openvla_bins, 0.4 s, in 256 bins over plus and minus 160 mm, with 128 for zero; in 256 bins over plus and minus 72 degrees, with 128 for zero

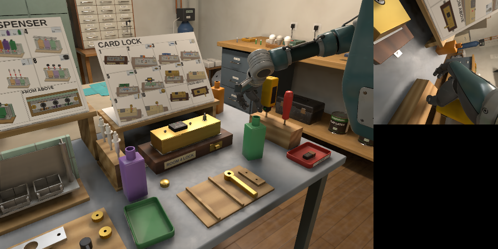R 252 -66 995, 44 73 53, -54 -26 80, 57, tips 15 10 125, 23 83 126, 6 83 126, -10 41 66, -21 39 60. Camera 1288, -1 -90 -44

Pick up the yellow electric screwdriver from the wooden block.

128 121 124 128 128 128 154 128 128 128 128 128 128 128 128 128 128 128 128 128 128 128
